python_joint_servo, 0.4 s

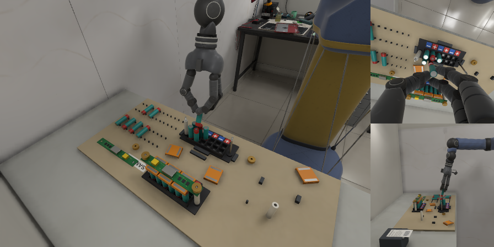R joints 84 73 -83 112 -79 -10 33, 718 -506 165, 27 2 -96, -8 100 0, 2, tips 0 -15 176, 15 17 180, -15 4 176. Torso joints 711. Base. Camera 1147 -312 529, -64 -37 -67, -46 88 -5
arm.servo_j([1.474, 1.266, -1.451, 1.949, -1.375, -0.177, 0.577])
arm.gripper.move(0.002)
arm.move_thumb(0.000, -0.015, 0.176)
arm.move_index(0.015, 0.017, 0.180)
arm.move_middle(-0.015, 0.004, 0.176)
torso.move(0.711)
base.move(0.000, 0.000, 0.000)

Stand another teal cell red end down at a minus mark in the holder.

arm.servo_j([1.689, 1.083, -1.723, 1.730, -1.478, 0.051, 0.478])
arm.gripper.move(0.000)
arm.move_thumb(0.000, -0.006, 0.173)
arm.move_index(0.015, 0.003, 0.175)
arm.move_middle(-0.015, 0.003, 0.176)
